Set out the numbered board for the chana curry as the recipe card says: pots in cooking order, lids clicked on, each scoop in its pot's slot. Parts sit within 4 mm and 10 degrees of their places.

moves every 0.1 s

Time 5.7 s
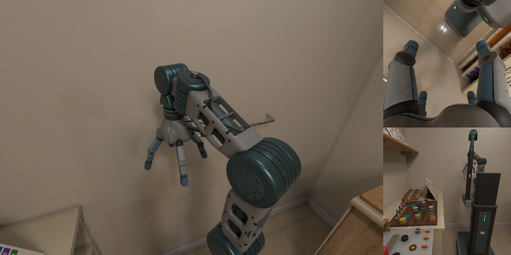C531 R489596358500600500404500471160t500407658i593500658m500593658r407500658e532557306 E483531

B505499514
B507499522
B510500530
B512500537
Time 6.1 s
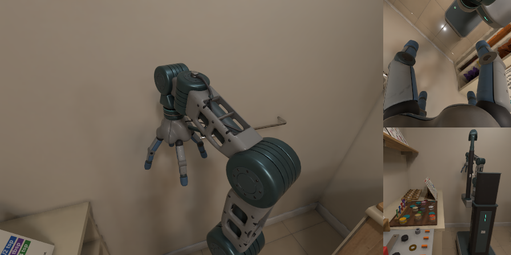C531 R488596358500600500404500471160t500407658i593500658m500593658r407500658e532557306 E483531

R499500500 B514500544
B516500550
B519500557
B520501563
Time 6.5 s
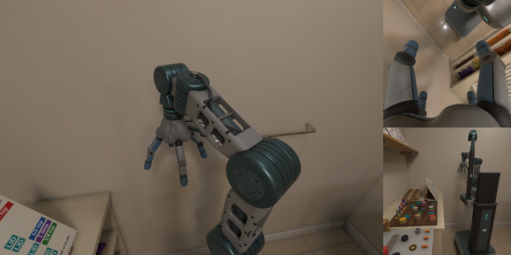C531 R488595358500600500404500471160t500407658i593500658m500593658r407500658e532557306 E483531

B522501570
B523501574
R499500500 B525502578
B526502583
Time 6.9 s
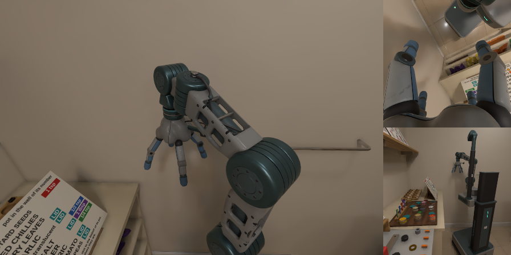C531 R488596358500600500404500471160t500407658i593500658m500593658r407500658e533557305 E483531

B528502585
B528503587
B529503590
B530503590
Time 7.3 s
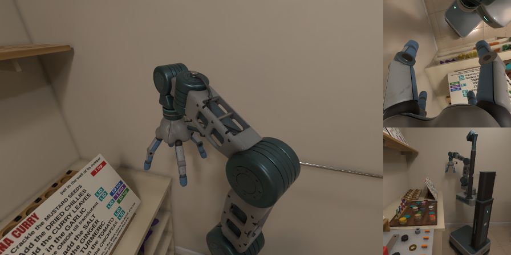C531 R488596358500600500404500471160t500407658i593500658m500593658r407500658e534557305 E483531

B530503589
B530503590
B530504590
B530504589
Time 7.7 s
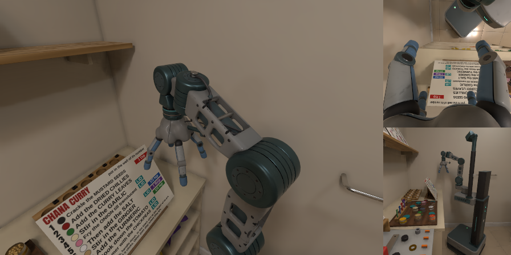C531 R488596358500600500404500471160t500407658i593500658m500593658r407500658e534557305 E483531

B530504585
B529503581
B528503579
B527503576
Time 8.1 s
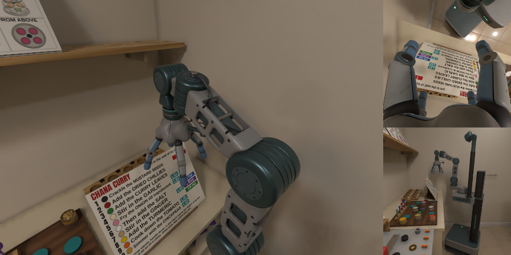C531 R488596358500600500404500471160t500407658i593500658m500593658r407500658e531557306 E483531

B526503573
B524503568
B523503564
B522503559
